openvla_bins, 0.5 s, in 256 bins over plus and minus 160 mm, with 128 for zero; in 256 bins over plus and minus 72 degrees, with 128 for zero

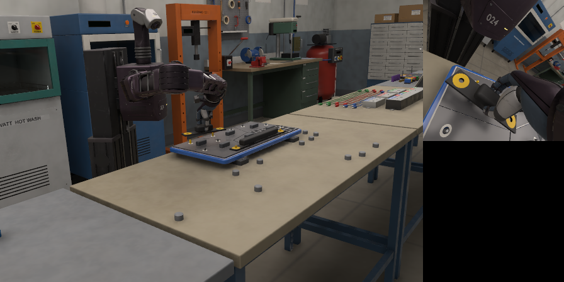R -29 -52 1559, 4 97 25, -43 -21 88, 26, tips 12 21 104, 20 60 105, 5 60 105, -8 35 47, -18 35 43. Base. Camera 468, -3 -96 -26

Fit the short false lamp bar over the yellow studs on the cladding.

120 122 190 128 92 118 36 128 128 128 128 128 128 128 128 128 128 128 128 128 128 128 128 128 128
